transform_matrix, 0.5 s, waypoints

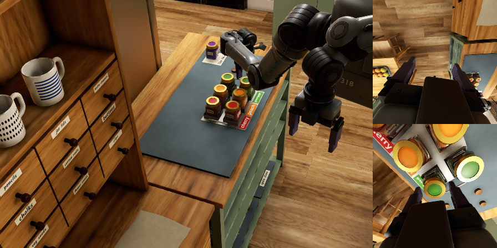R -259 -627 105, -1 0 -100, -15 -99 0, 70. L 316 -54 528, 0 0 -100, 0 -100 0, 94. Base. Camera 1098 266 1333, -54 -51 -67, -63 77 -8
right matrix: 0.988 -0.151 -0.013 -0.259 -0.151 -0.989 0.001 -0.627 -0.013 0.001 -1.000 0.105; gripper: 0.070
left matrix: 1.000 0.000 0.000 0.316 0.000 -1.000 0.000 -0.054 0.000 0.000 -1.000 0.528; gripper: 0.094
base: 0.000 0.000 0.000

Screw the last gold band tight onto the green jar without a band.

right matrix: 0.904 0.403 -0.144 -0.246 0.378 -0.910 -0.171 -0.604 -0.200 0.100 -0.975 0.171
